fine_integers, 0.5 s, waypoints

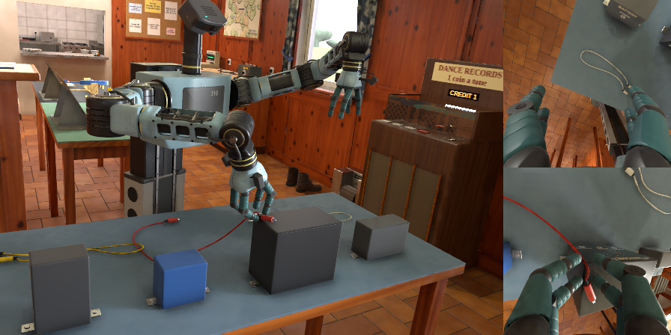R 532 -251 174, 4 37 -93, 27 89 37, 14, tips 19 -15 131, 19 15 131, -19 15 131, -19 -15 131. L 487 277 359, 0 0 -100, 0 -100 0, 112, tips 19 66 131, 19 -66 131, -19 -66 131, -19 66 131. Base. Camera 1073 -1037 571, -56 78 -29, 79 60 9
53249,-25076,17415,-4255,-30438,-6012,1449,1858,-1546,13115,1857,1523,13123,-1857,1511,13095,-1857,-1462,13088,48672,27727,35895,31414,3,-32,11170,1857,6611,13104,1857,-6611,13103,-1857,-6610,13103,-1857,6615,13101,0,0,0

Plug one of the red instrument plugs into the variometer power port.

53135,-25230,17299,-4253,-30437,-6011,1472,1858,-1579,13114,1857,1561,13132,-1857,1484,13083,-1857,-1493,13098,48692,27739,35886,31411,5,-40,11170,1857,6611,13104,1857,-6611,13103,-1857,-6610,13103,-1857,6615,13101,-9,-4,1
